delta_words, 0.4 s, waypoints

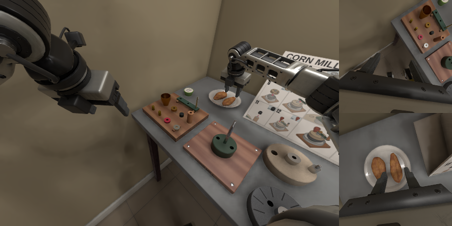R 313 338 533, 27 94 21, 61 0 -79, 47. L -156 207 242, 4 91 41, 100 0 -10, 80. Base. Camera 410, 0 67 74, 100 0 0

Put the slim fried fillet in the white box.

R right 7 down 43 away 4 cw 1 L right 0
